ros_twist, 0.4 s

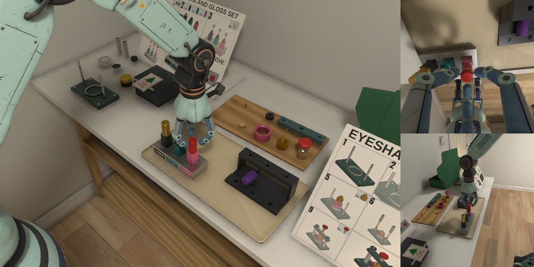R 474 1 128, 0 1 -100, -50 -87 -1, 31, tips 0 -23 146, 20 11 146, -20 12 146. Base. Camera 50 -519 766, 48 55 -68, 76 -65 0

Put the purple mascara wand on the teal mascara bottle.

twist: {linear: {x: 0.024, y: -0.111, z: 0.037}, angular: {x: 1.21, y: -0.06, z: -0.47}}
gripper: {position: 0.031}
thumb: {thumb_x: 0.000, thumb_y: 0.000, thumb_z: 0.000}
index: {index_x: 0.000, index_y: 0.000, index_z: 0.000}
middle: {middle_x: 0.000, middle_y: 0.000, middle_z: 0.000}
cmd_vel: {linear: {x: 0.000, y: 0.000}, angular: {z: 0.000}}
